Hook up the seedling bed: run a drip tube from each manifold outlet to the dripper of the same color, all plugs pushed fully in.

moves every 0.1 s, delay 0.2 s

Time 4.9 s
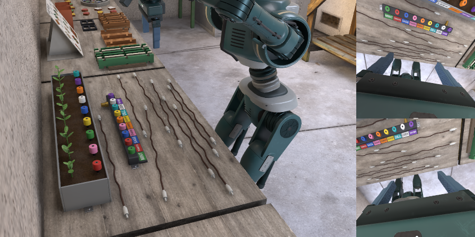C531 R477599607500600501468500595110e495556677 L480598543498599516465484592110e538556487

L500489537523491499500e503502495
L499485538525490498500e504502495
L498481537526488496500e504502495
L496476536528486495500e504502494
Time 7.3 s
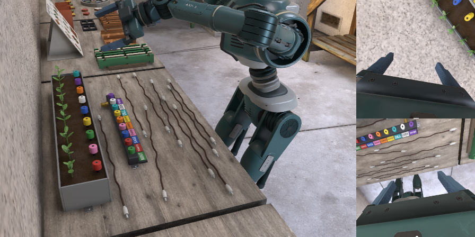C531 R477599607500600501468500595110e495556677 L443588517409542501530567432110e551568469

L542546463515473474500e507513492
L544542468513475474500e506513493
L545537471512477475500e508514492
L544531474511479478500e509514492
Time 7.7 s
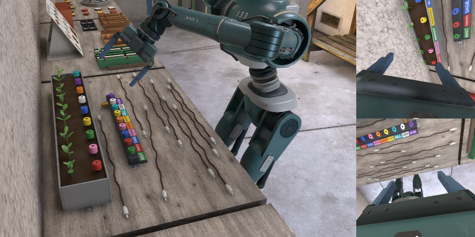C531 R477599607500600501468500595110e495556677 L458611497438576482578557474110e554574465

L543527479510481479500e509512493
L538521484508484481500e509510494
L534515488506486483500e506508496
L529512491505489486500e506509496
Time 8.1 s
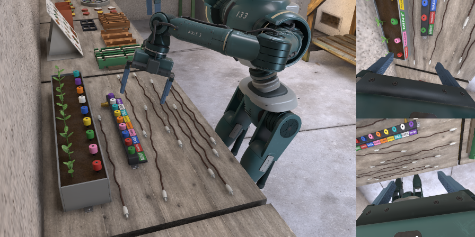C531 R477599607500600501468500595110e495556677 L477625487474595483595528510110e558580461

L524508493505491489500
L518506495504494491500
L512503497502496494500
L506502499
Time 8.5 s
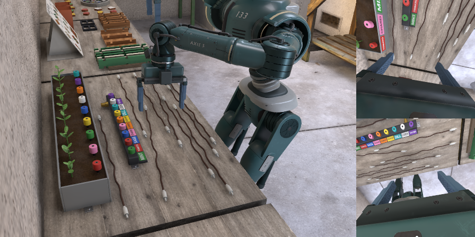C531 R477599607500600501468500595110e495556677 L490631482497599490596506529110e561584460

hold
hold
hold
hold
